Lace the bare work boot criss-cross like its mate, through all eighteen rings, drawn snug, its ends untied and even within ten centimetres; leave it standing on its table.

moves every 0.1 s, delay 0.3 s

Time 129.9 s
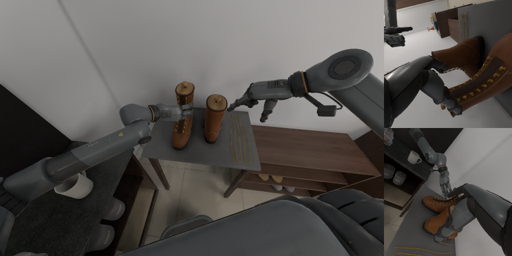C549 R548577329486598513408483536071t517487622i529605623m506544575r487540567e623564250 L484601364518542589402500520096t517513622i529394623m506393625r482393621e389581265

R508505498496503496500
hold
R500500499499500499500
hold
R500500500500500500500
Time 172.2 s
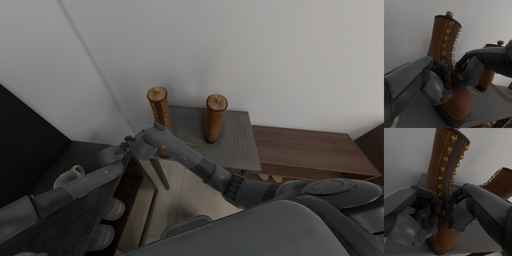C549 R463638348490595528546480586000t517539608i524550609m506545565r487542558e538619280 L455638347589544509497526403000t517463608i525445610m506456575r487460567e383587246

Lt500496500i500506498
Lt500498499i500503498r500500499
Lt500497498i500504497m500500498r500500497
Lm500500497
Lr500500497
Lm500500497r500500497
Lm500500497
Lm500500497r500499498
hold
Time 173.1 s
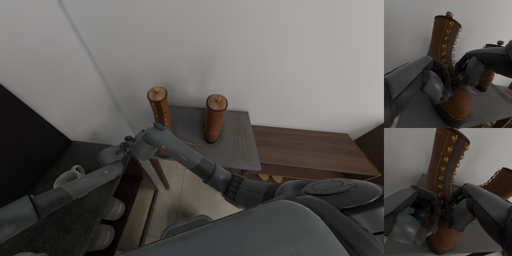C549 R463638348490595528546480586000t517539608i524550609m506545565r487542558e538619280 L455638347589544509497526403000t517461608i524448610m506456572r487460564e383587246

hold
L499500500
L498500500
L497500499
L495500499
L495500499i500505497
L496500499t501497498m500500499r500500499
Lt501497498m500500498
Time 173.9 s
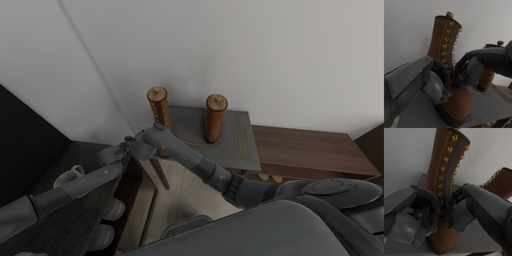C549 R462638347490595528546480586000t517539608i524550609m506545565r487542558e538619280 L454638347589544509497526403000t517461608i524448610m506456569r487459561e382586246

Li500504498r500499498
Lt501496498m500500498r500499498
hold
Li500503498m500499498r500500499
Lr500500499
Lt501498499i500501499m500499500r500501500
L499500499m500501502r500500501
L498500499r500500502
L497500499t501499499m500501502r500500502
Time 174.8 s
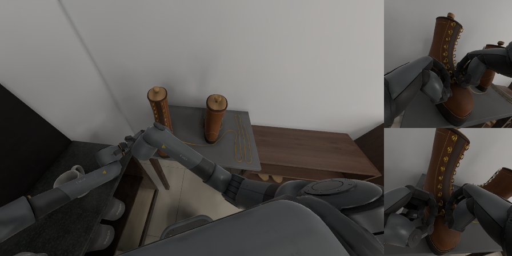C549 R463638348490595528546480586000t517539608i524550609m506545565r487542558e538619280 L453638347589544509497526403000t517460607i524450609m506455565r487458558e382586245

L497500499
L498500499m500500501
L499500499t501496499i500504498
Lm500500499r500500499
Li500503498m500499498r500500498
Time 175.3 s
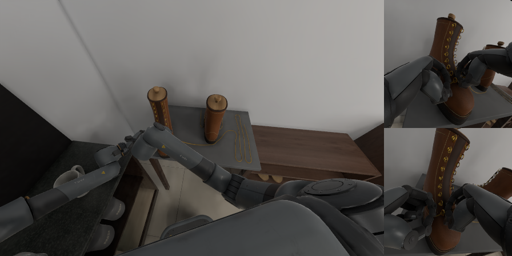C549 R463638348490595528546480586000t517539608i524550609m506545565r487542558e538619280 L452638346589544509497526403000t517461607i524450609m506456568r487458560e382585245

Lt501499499i500501499r500500499
Lm500500501
Li500501499r500500501
hold
Li500501499r500500501
Lt500501500i500498500m500500502r500501502
Lt500504500i500494500m500500505r500501505
Lt500507500i501491500m500500506r500501505
Lm500500505r500500505
hold
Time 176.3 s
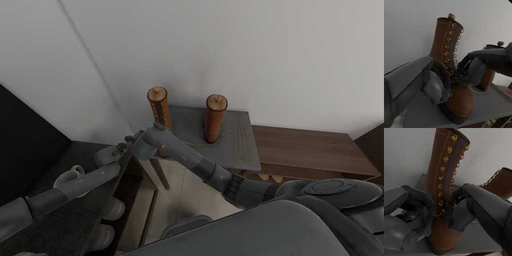C549 R463638348490595528546480586000t517539608i524550609m506545565r487542558e538619280 L452638346589544509497526403000t517461607i524449609m506456568r487459561e381585245

Lt500501500
hold
hold
L499500500500498500500i500501500
L499499499500495500500
L498498498499491499500
